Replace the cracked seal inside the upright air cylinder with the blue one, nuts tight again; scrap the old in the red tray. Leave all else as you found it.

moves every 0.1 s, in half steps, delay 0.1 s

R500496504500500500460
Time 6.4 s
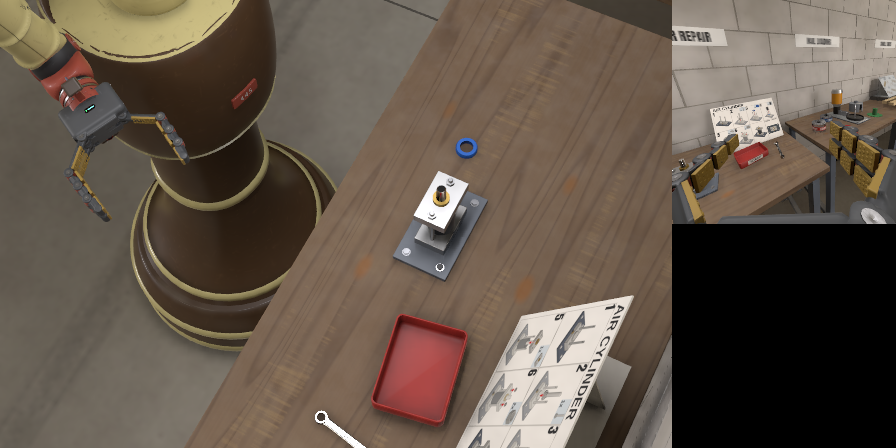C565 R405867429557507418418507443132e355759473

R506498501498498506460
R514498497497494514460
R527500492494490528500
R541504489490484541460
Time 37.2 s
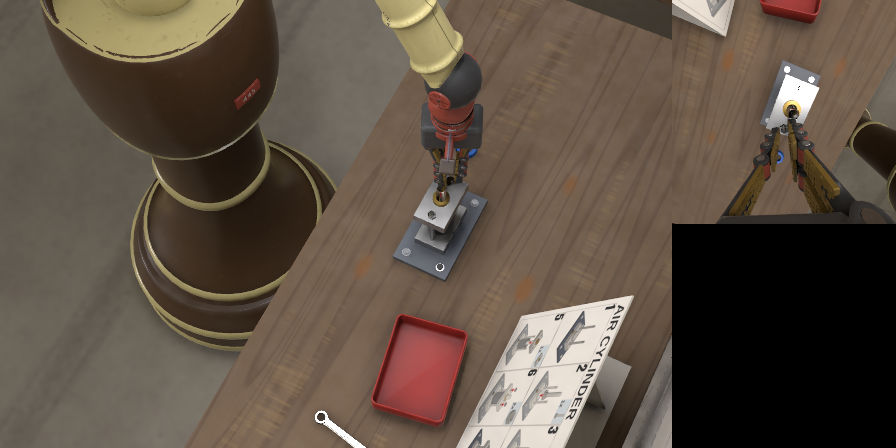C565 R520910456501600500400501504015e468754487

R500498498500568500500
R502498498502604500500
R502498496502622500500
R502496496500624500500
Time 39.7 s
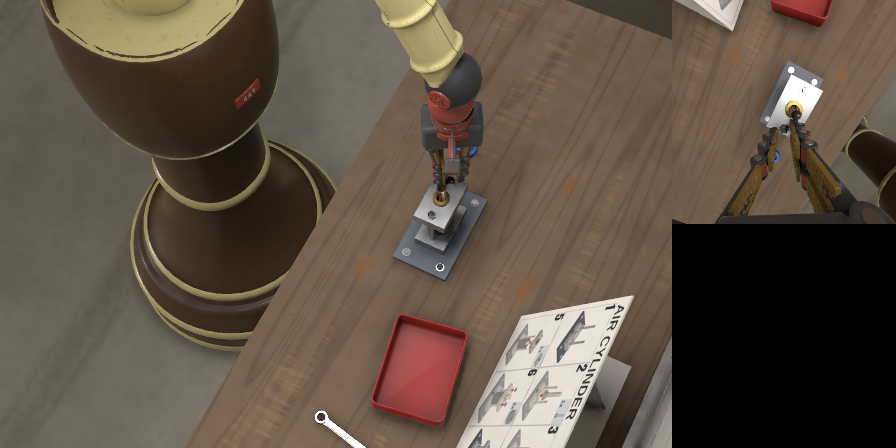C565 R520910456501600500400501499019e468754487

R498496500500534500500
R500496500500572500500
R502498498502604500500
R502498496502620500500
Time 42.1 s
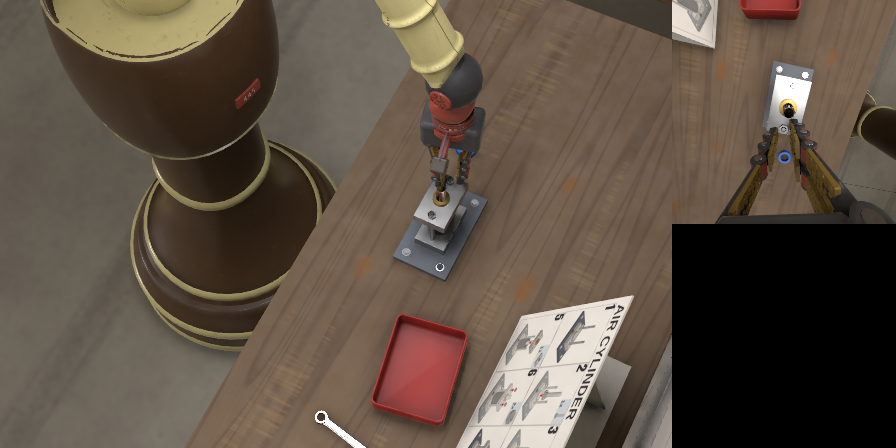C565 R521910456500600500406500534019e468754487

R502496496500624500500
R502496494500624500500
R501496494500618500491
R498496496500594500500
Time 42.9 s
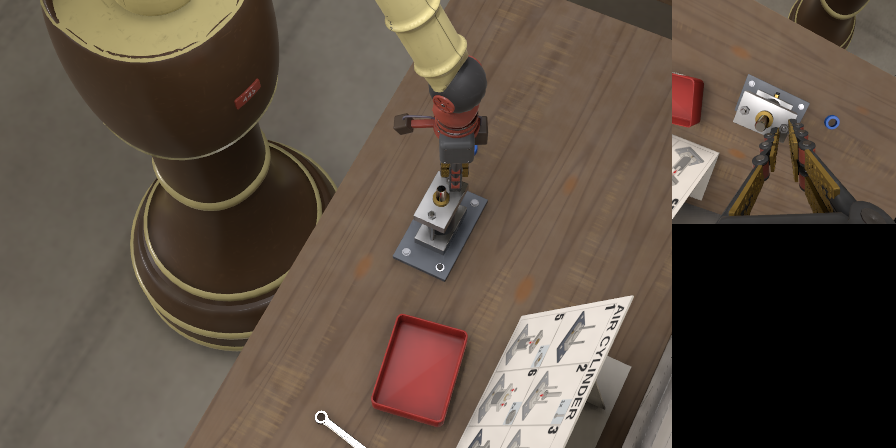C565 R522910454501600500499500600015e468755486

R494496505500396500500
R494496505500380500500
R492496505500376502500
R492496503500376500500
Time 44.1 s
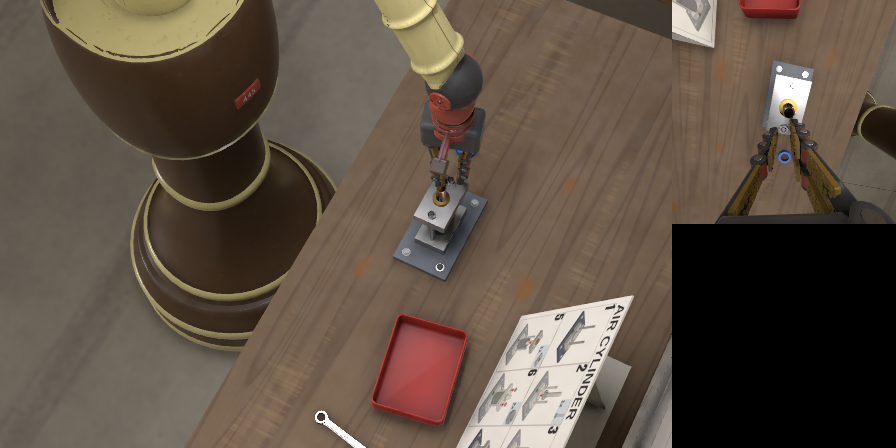C565 R521910456501600501406500534019e468755487

R501496494500624500500
R501496494500624500500
R501496494500620500491
R498496496500594500500
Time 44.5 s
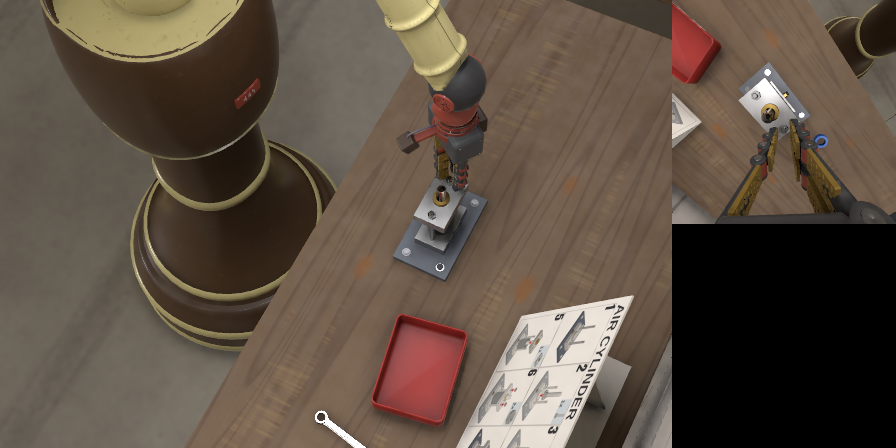C565 R522910455500600500467500594019e468755487

R496496496500560500500
R496496500500516500500
R498496502500478500500
R498496504500432500500
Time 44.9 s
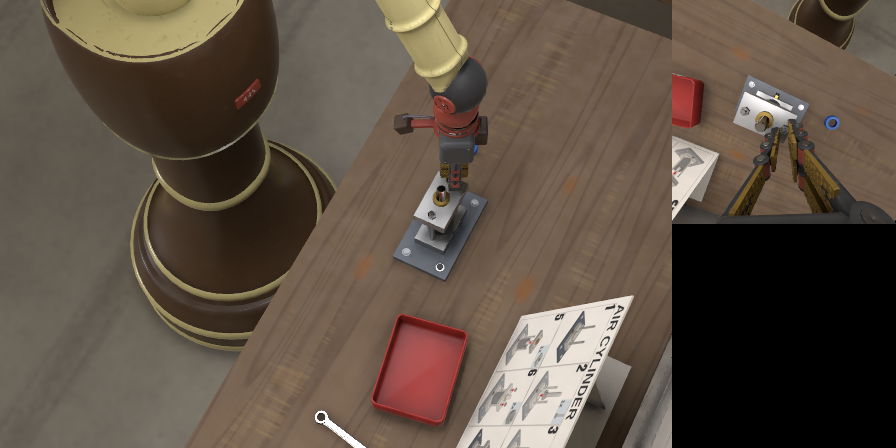C565 R522910454500600500499500600013e468755486

R496496506500396500500
R493496507500378500500
R494496505500376500500
R492496505500376500500
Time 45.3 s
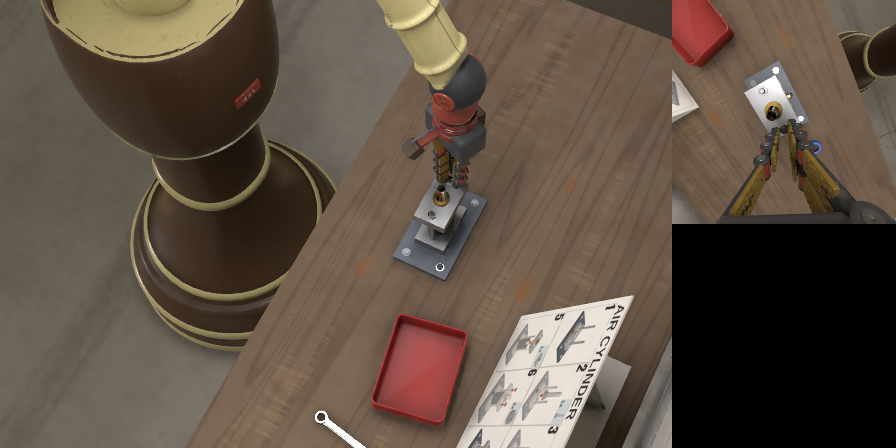C565 R521910455500600500432500573013e468755487

R492496503500382500506
R492496503502406500500
R494496501502440500500
R496496502500484500500
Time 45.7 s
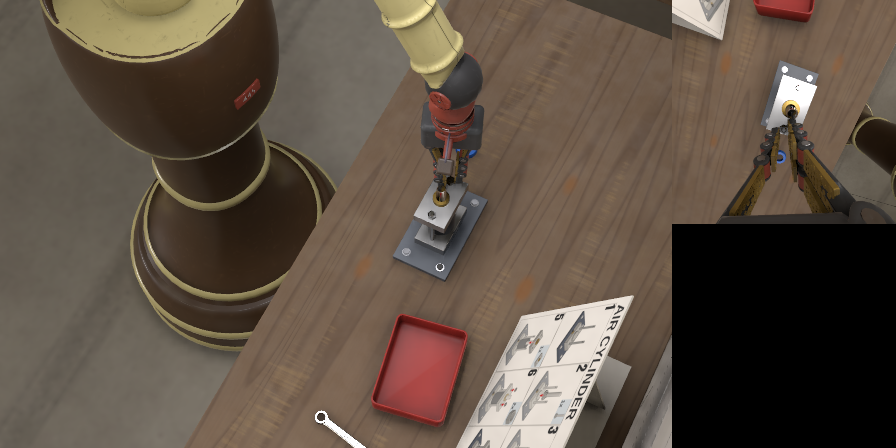C565 R520910456500600500400500507013e468754487

R498496502500522500500
R500496500500568500500
R502498496500604500500
R502498494500622500500
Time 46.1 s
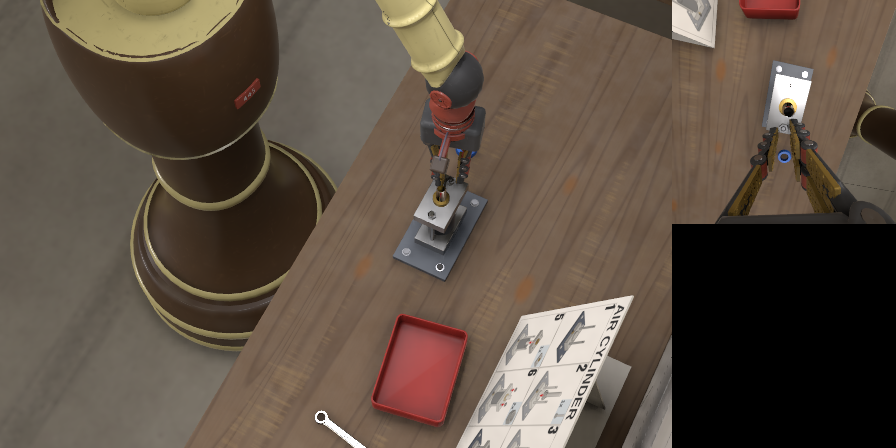C565 R521910456500600500406500534019e468754487

R502498494500624500500
R501496494500624500500
R501496494500618500492
R498496496500594500500
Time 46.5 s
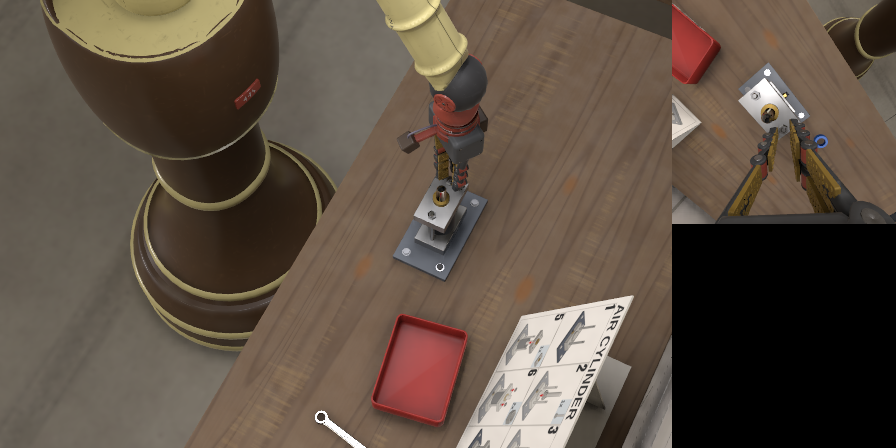C565 R522910455500600500467500594019e468755487

R498496498500560500500
R496496500500516498500
R496496502500478498500
R496496504500432500500
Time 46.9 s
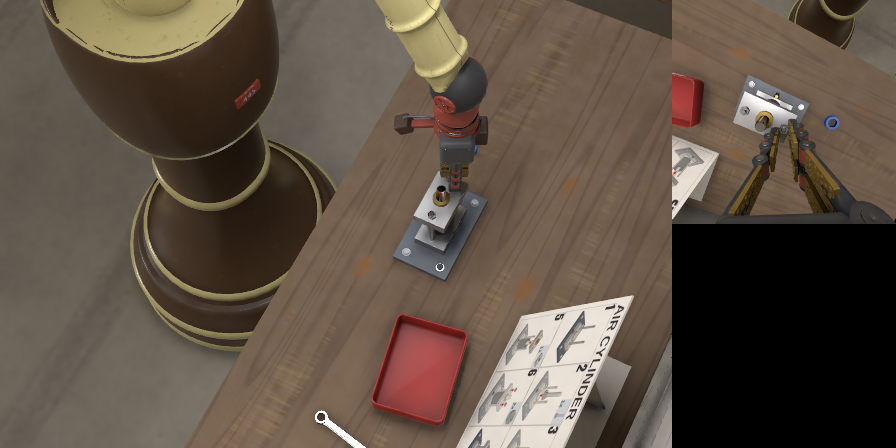C565 R522910454501600500495500600015e468755486

R496496506500396500500
R493496507500378500496
R492496505500376500505
R492496505500376500500
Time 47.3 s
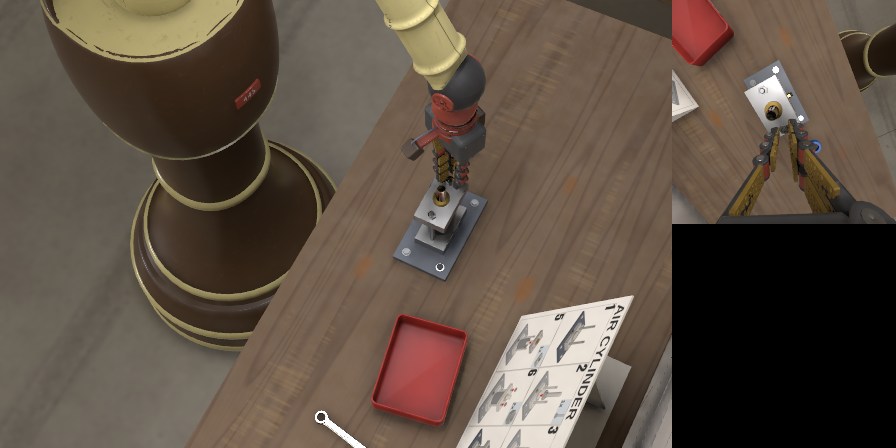C565 R521910455500600500424500565014e468755487

R492496503500382500515
R492496501500408500505
R494496501500438500500
R496496502500468500500
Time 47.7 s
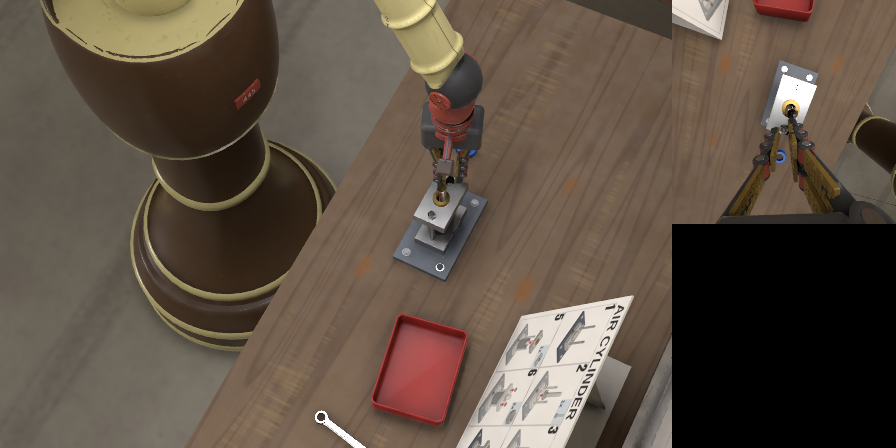C565 R520910456500600500400500508014e467755487

hold
hold
hold
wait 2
R496496498500514500500
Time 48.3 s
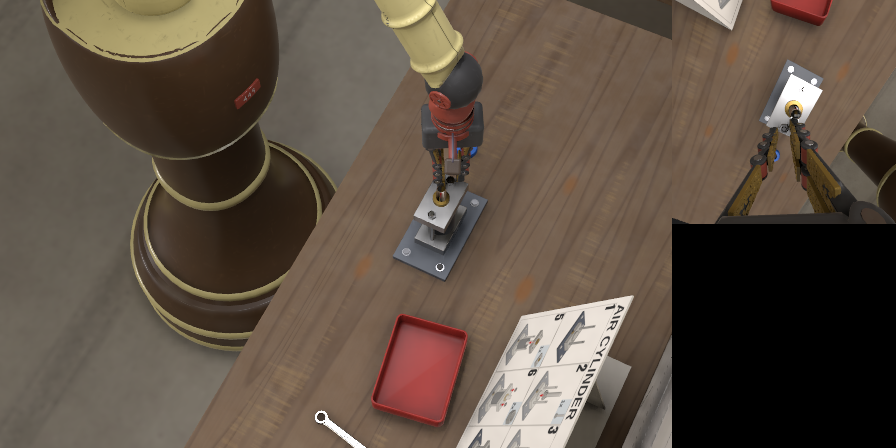C565 R520910456500600500400500499019e467755487

R498496498500534500500
R500498498500570500500
R502498498500604500500
R502496498500620500500
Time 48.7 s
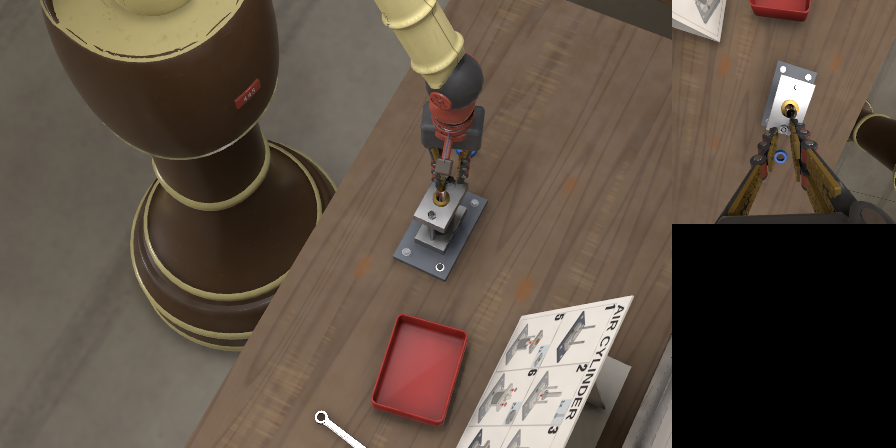C565 R521910456500600500406500534019e468755487

R502496496498624500500
R502496494498624500500
R501496494500618500491
R499496494500594498500
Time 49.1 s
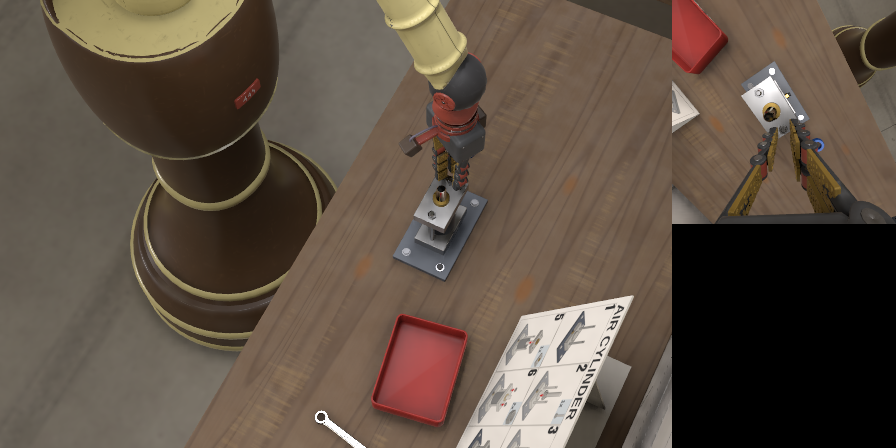C565 R522910455500600500457500590019e468755487

R496496496500560498500
R496496500500516500500
R498496502500478500500
R498496504500432500500
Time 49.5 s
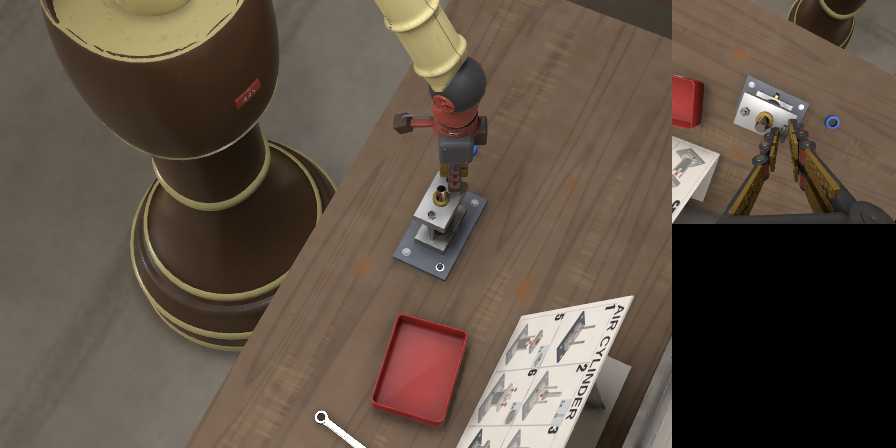C565 R522910454500600500501500600013e468755487

R498496506500396500500
R496496506500380500500
R494496505500376500500
R492496505500376500500
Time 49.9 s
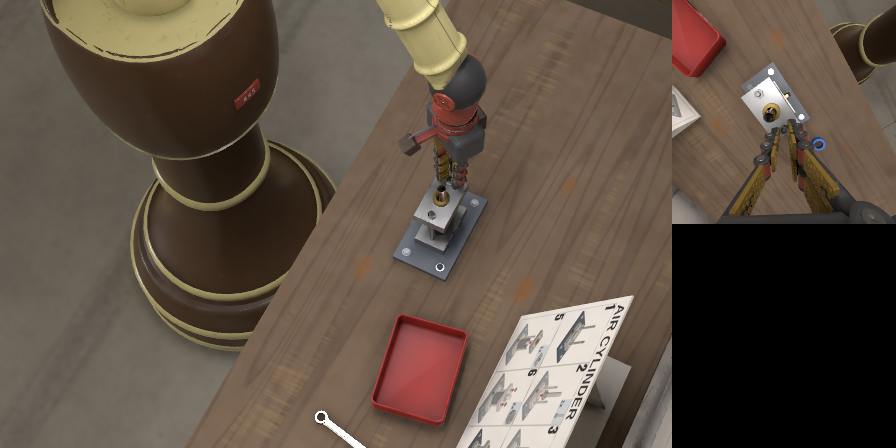C565 R521910455500600500441500581013e468755487

R492498503500380500500
R492498503500406500500
R494496501500438500500
R494494501502470500500
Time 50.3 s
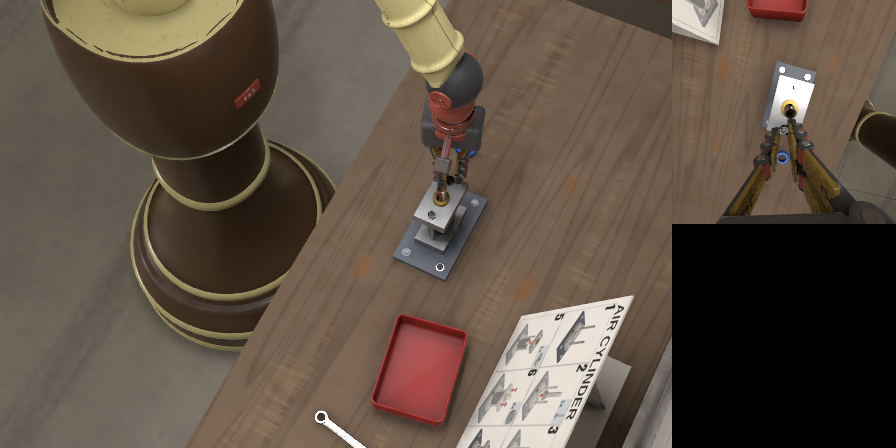C565 R520910456500600500401500513013e467755488

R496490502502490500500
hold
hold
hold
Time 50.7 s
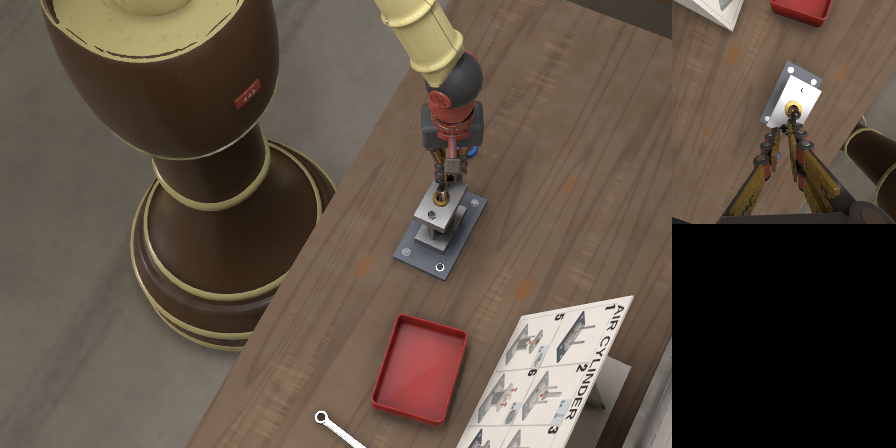C565 R520909456500600500400500499013e467754488

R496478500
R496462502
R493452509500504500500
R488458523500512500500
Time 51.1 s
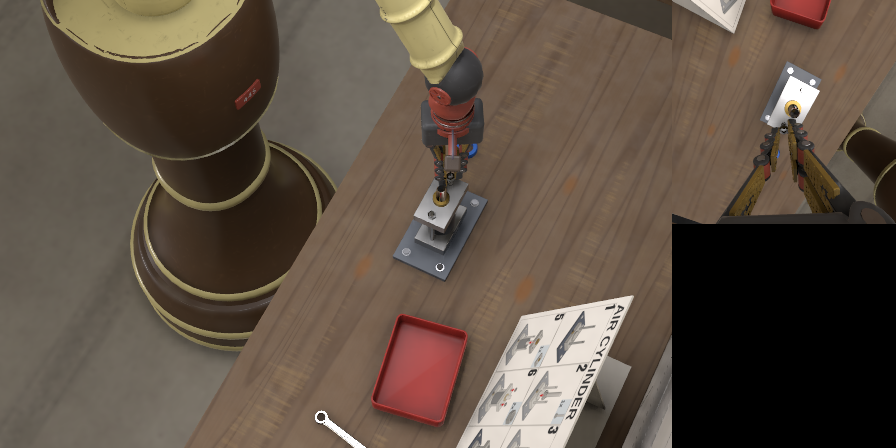C565 R520906456500600500400500499013e465752489

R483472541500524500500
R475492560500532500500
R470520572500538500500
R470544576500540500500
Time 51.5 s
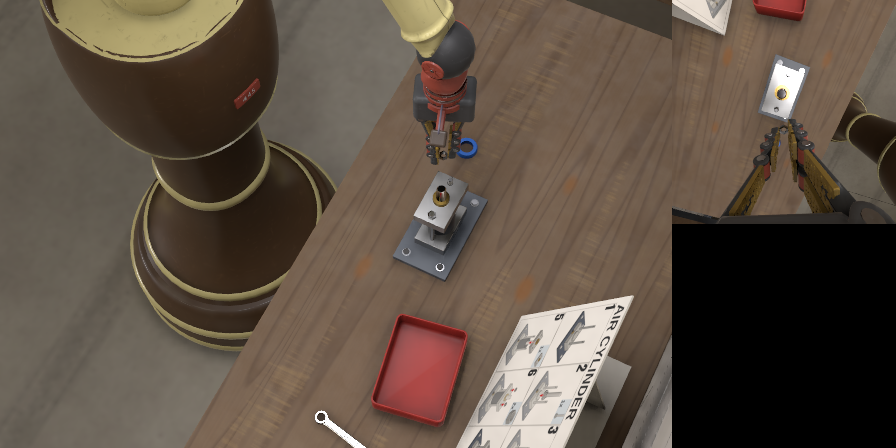C565 R517900464500600500401500514013e462746494

R472574570502538500500
R477594558502532500500
R480612543502524500500
R486614529500516498500
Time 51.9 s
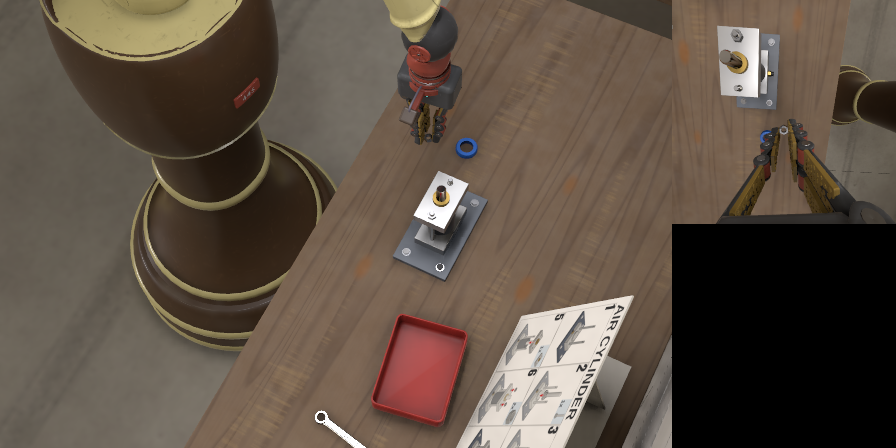C565 R512915478500600500408500540013e467752498

R489598515500510498500
R493576507
R498550502
R496530502
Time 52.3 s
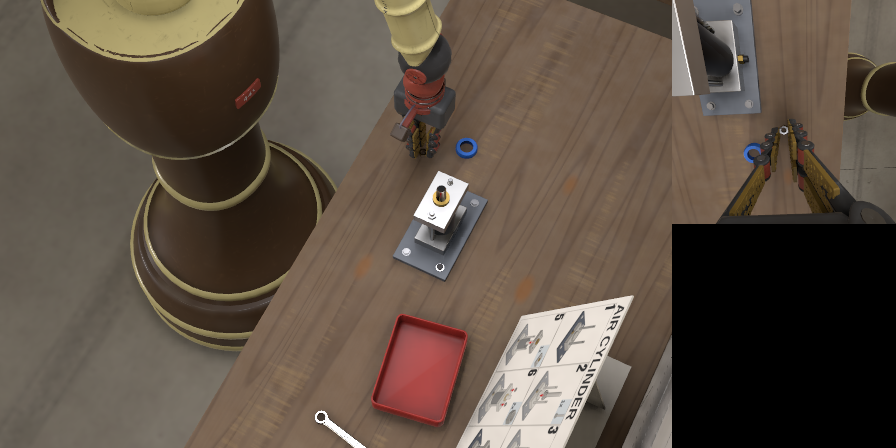C565 R510936482500600500412500548013e477767496

R496512500
hold
hold
hold
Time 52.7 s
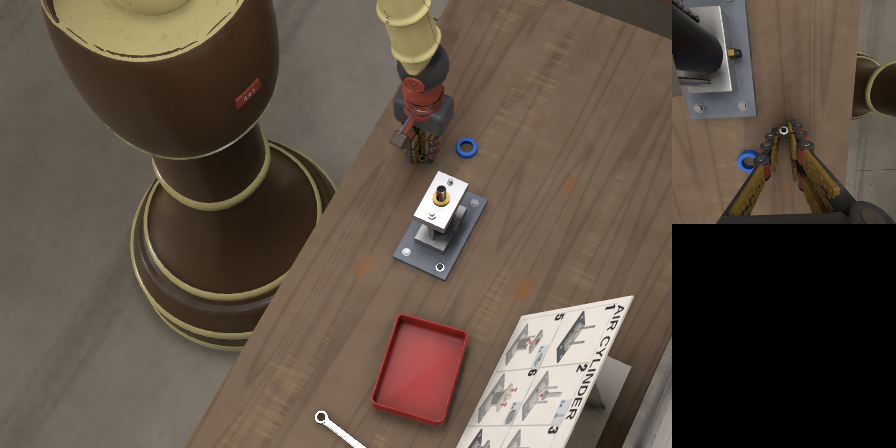C565 R510940483500600500412500548013e479771495

R498496500500500500508
hold
hold
hold
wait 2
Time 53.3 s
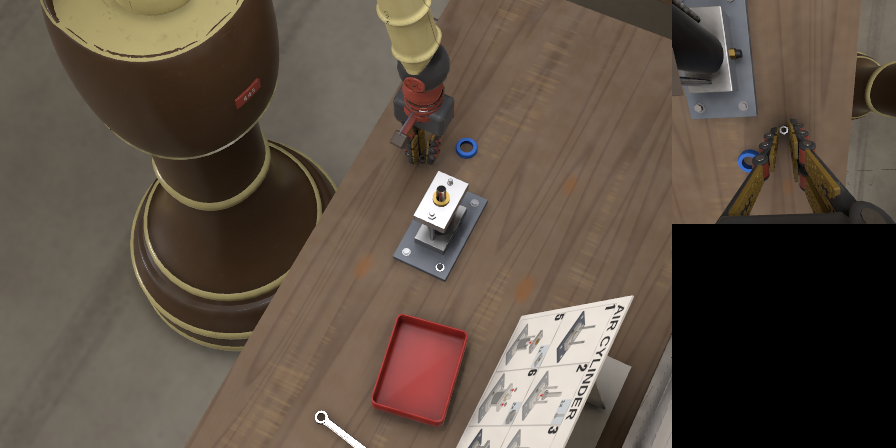C565 R510940483500600500412500548018e479771495

hold
hold
R498480500
R498458500
R498428496
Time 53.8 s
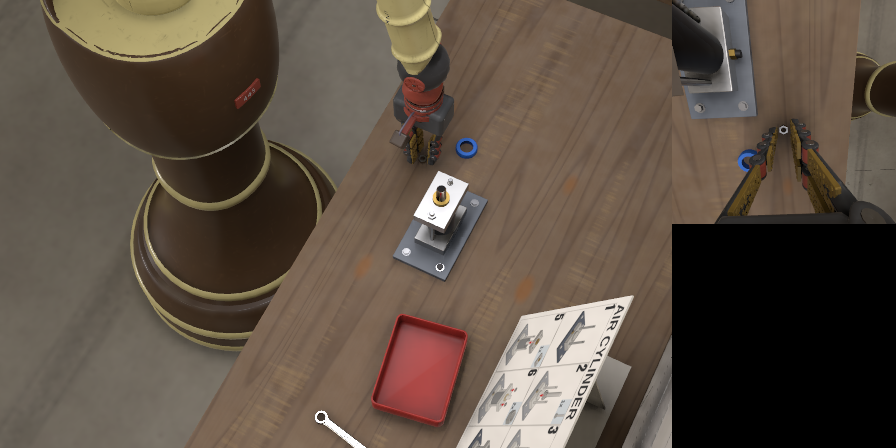C565 R510939483500600500412500547021e479770495

R495408492500502500500
R498390480500506500500
R497386466500510500500
R498388448502514500500
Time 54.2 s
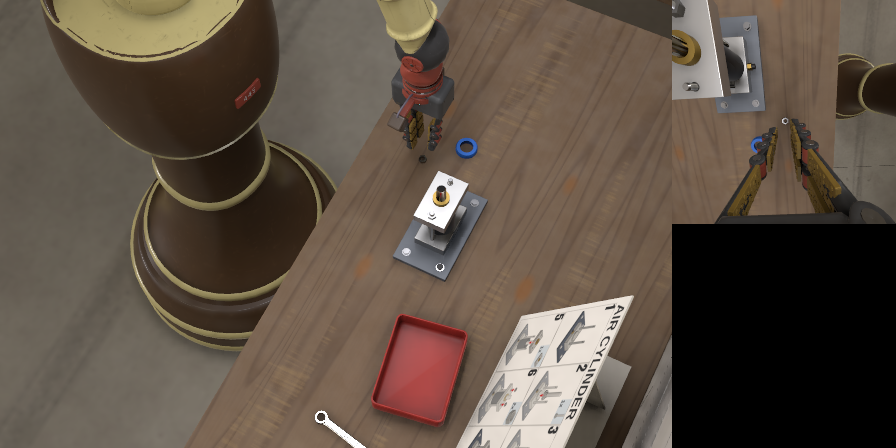C565 R510919480501600500413501550021e467752498

R500398434502516502500
R499412416500522502500
R498430402500526502500
R499450392500528502500
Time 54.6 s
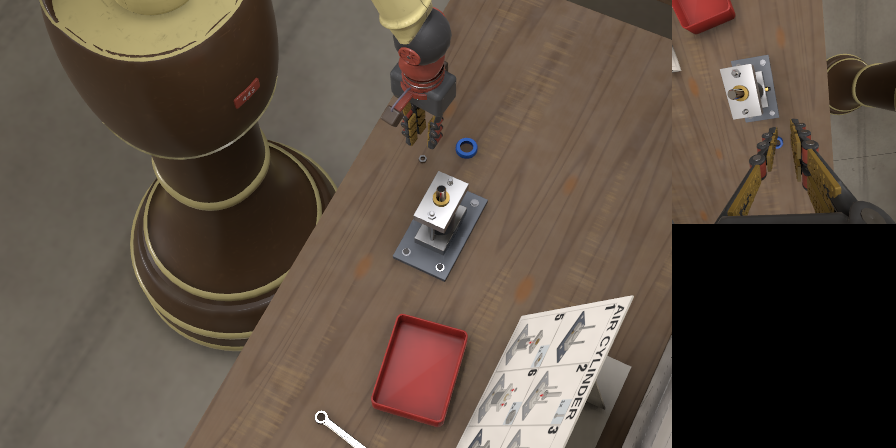C565 R510901468501600500419501559021e459744496

R499474392500528502500
R498498402500526500500
R497518419498522500500
R497534446498514500500
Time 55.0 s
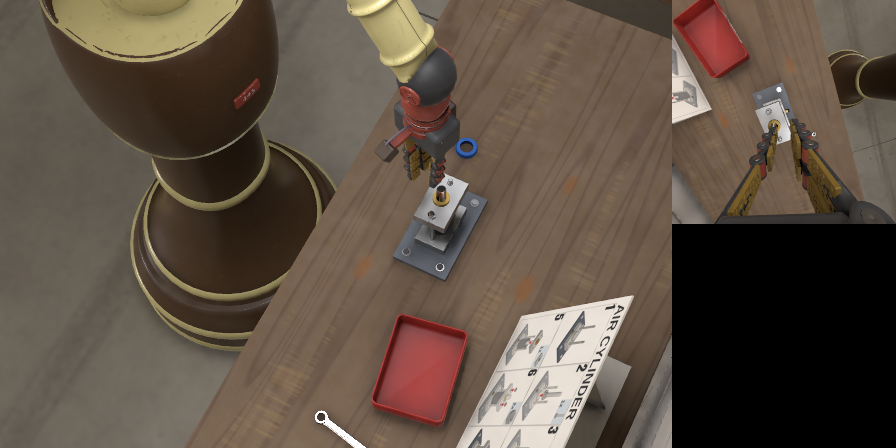C565 R511895446501600501432500573021e456745486

R497542470498508500500
R497550488
R496552498
R498542502
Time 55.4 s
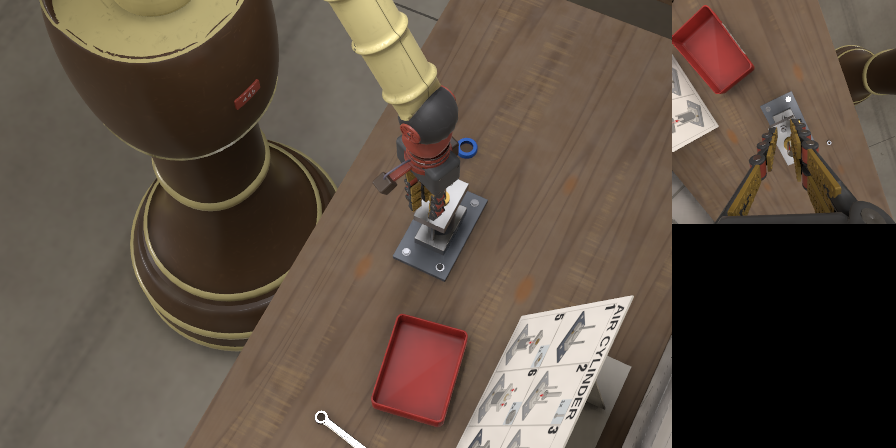C565 R511904438500600501438499578021e459752479

R500524500
R498508500
hold
hold
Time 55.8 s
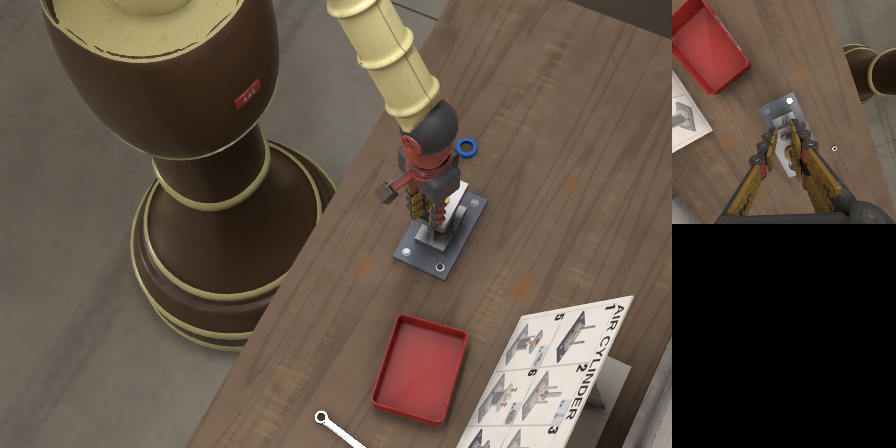C565 R511911438500600500437500578021e462756477

hold
hold
R498498500
hold
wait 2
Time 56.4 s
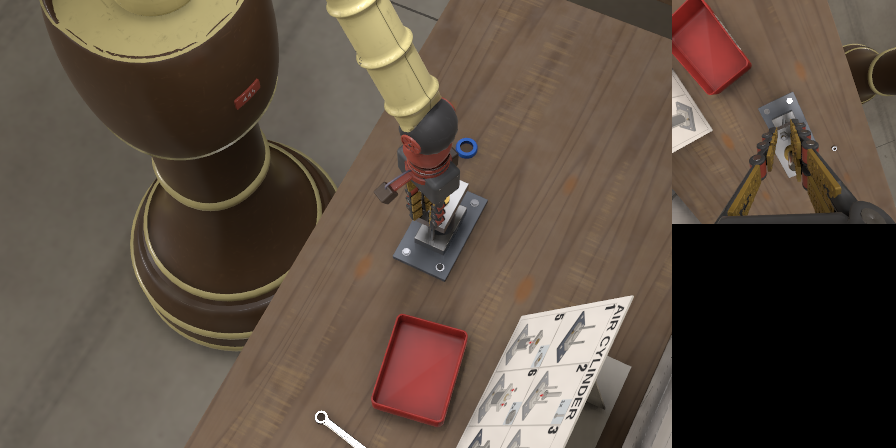C565 R511911438500600500437500578021e462756477

R496496500500500500488
hold
hold
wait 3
R496498502
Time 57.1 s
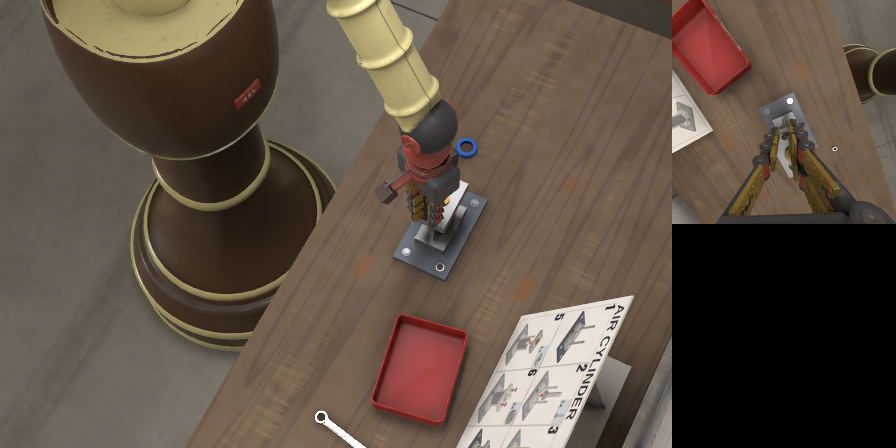C565 R511911438500600500437500578014e462756477

hold
R496498502500500500496
hold
R496498502500500500504
hold
R496498502500492500500
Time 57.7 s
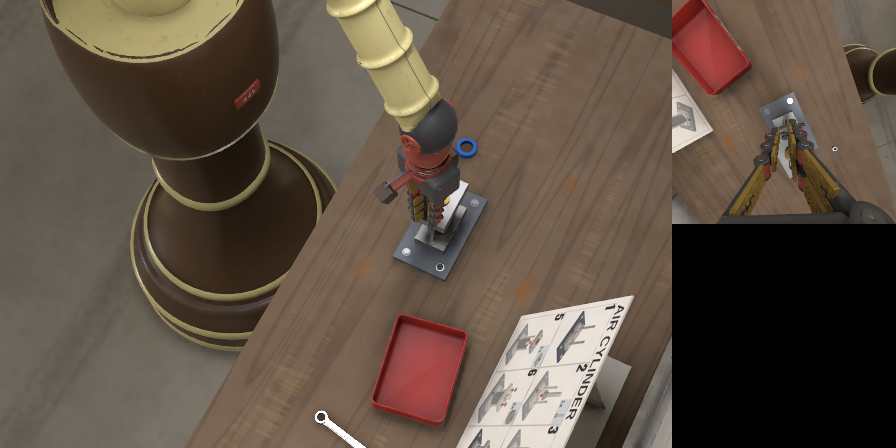C565 R511911438500600500438500578012e462756478

R498498500500480500500
R498498500500452500500
R500498498500418500500
R502498498500394500500
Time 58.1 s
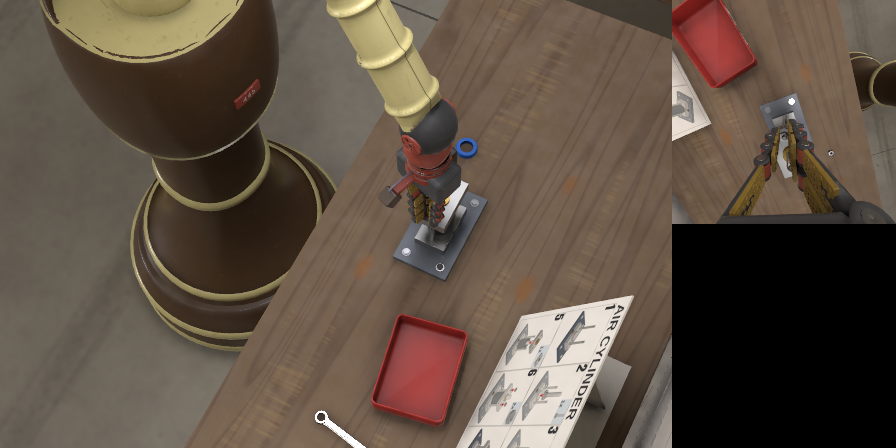C565 R511911438500600500426500567012e462756477

R502498500500384500500
R502498500500384500500
R502498502500384500500
R502498504500400500514
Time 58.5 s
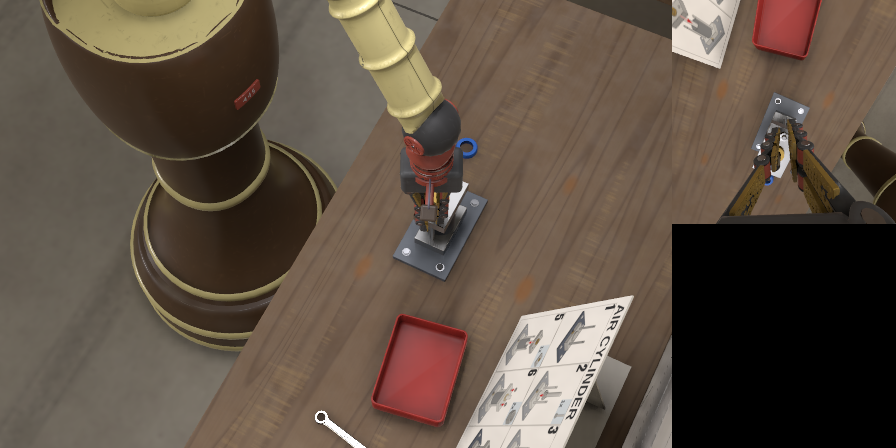C565 R512911437501600500400501494012e463757477

R500498504500426500506
hold
R496498502500504500500
R496496498500546500500
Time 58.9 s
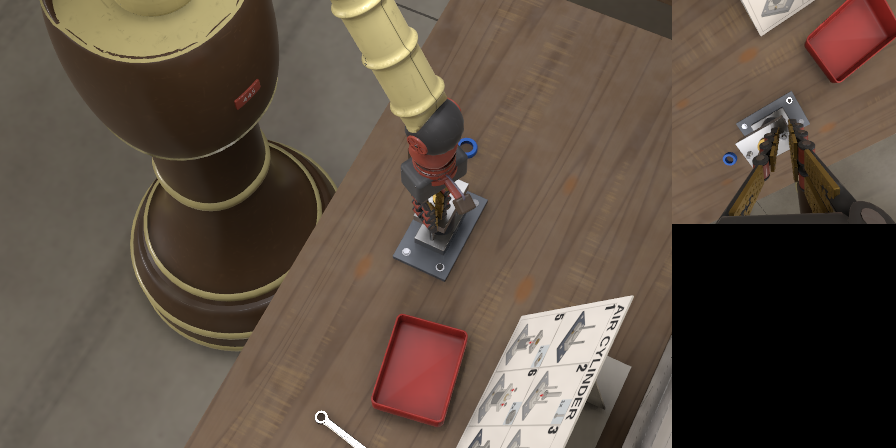C565 R513911438500600500417500444017e463757478

R494496496500588500500
R492496497500614500500
R490496499500622500500
R490496501500624500500
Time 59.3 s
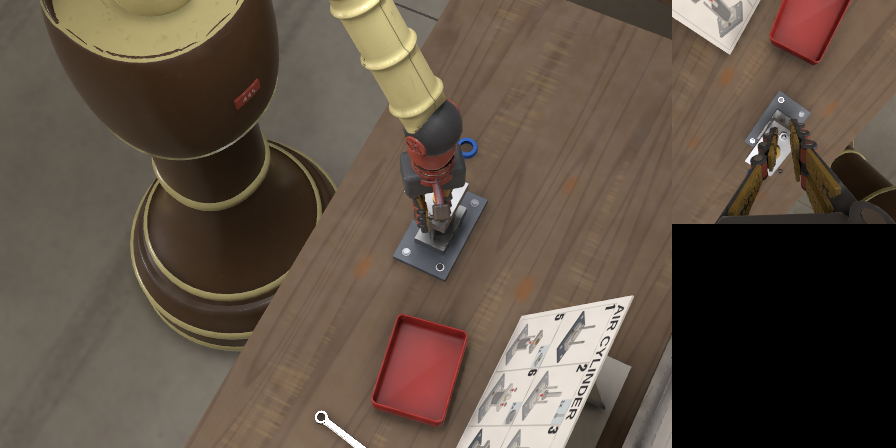C565 R512911438500600500400500494018e463757477

R492496503500624500500
R494496503500608500492
R494498503500578500500
R496498502500538500500
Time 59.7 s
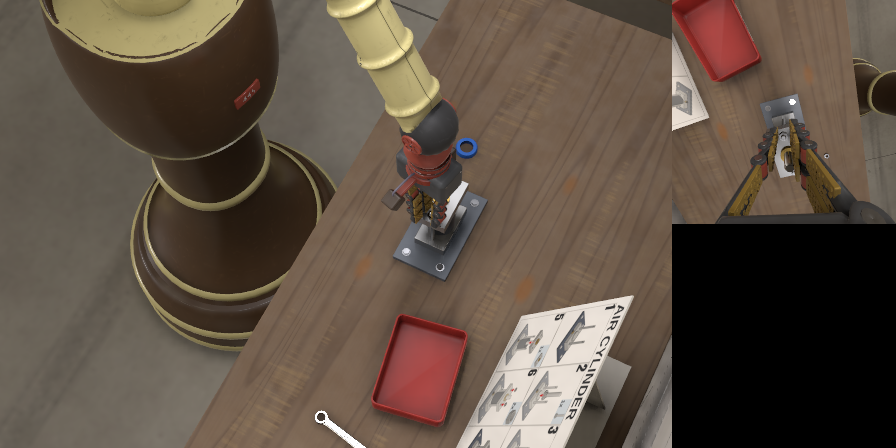C565 R511911438500600500430500571018e462756477

R496496500500498500500
R498496498500454500500
R500496498500412500500
R500496498500386500500
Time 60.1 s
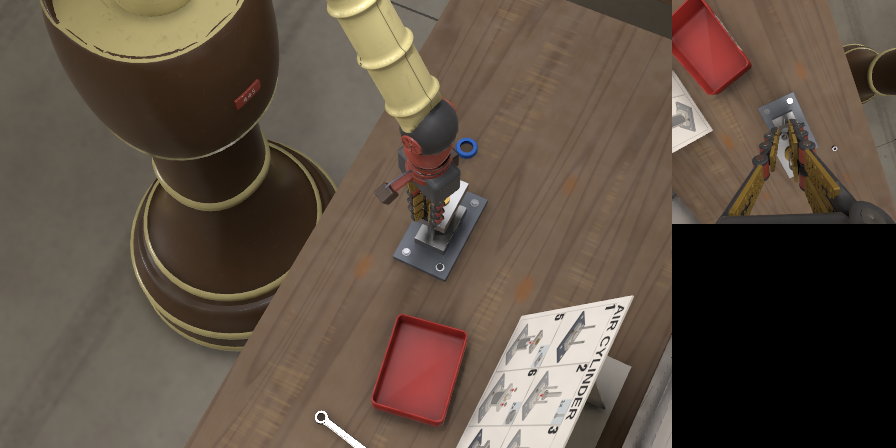C565 R511911438500600500426500568014e462757477

R502496498500376500496
R502496500500376500505
R502496502500376500500
R502496502500392500514
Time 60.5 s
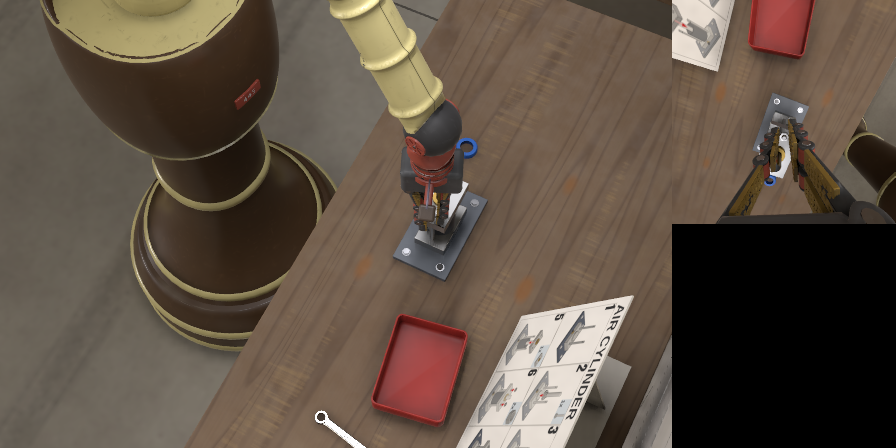C565 R512911437500600500400500498014e463757477

R500496502500422500504
R498496502500462500500
R496496502500502500500
R494496499500546498500
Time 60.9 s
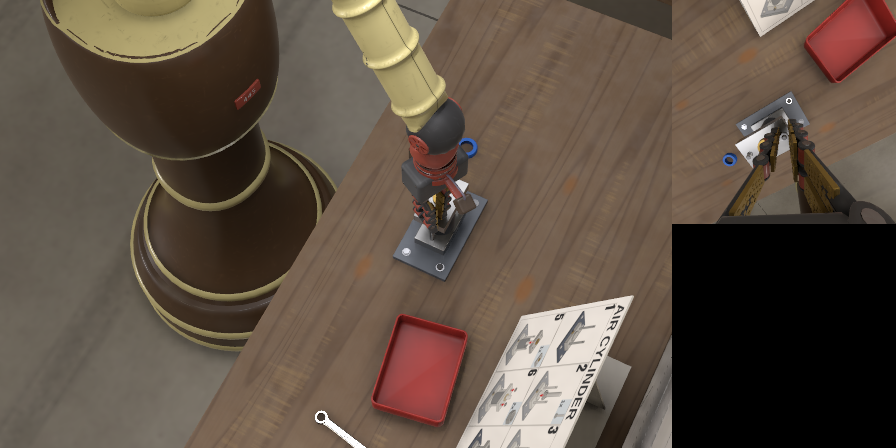C565 R513911438500600500417500444014e463757478

R492496497500588498500
R492496497500614500500
R492498499500624500500
R492498501500624500500
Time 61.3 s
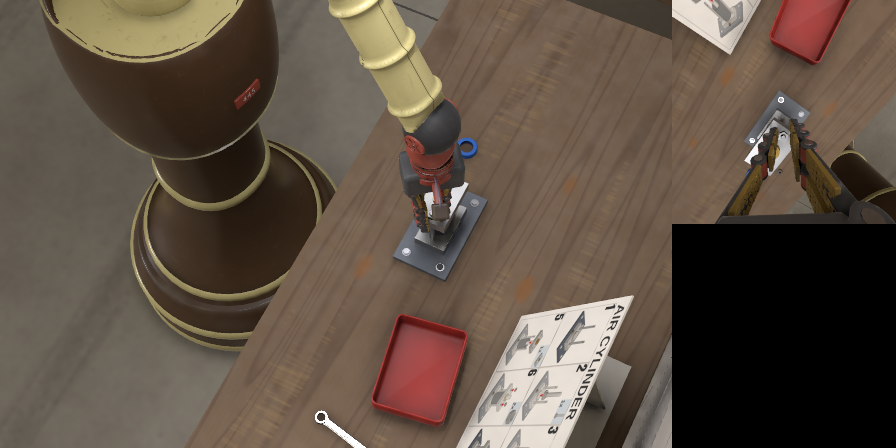C565 R512911438500600500400500494018e462757477

R490496503500624500500
R492496503500608500492
R494496503500578500500
R496498502500538500500
